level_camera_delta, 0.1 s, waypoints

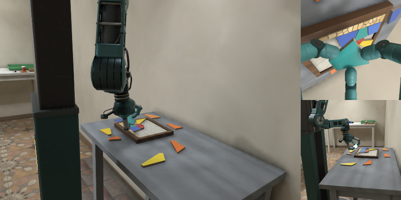R -84 344 953, 12 74 66, -5 -66 75, 34, tips 0 -27 136, 21 12 136, -22 12 137. Base. Camera 1230, 1 25 97, 100 -4 0

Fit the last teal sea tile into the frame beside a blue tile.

R506502512503520510485t500503499i496498499m504497498
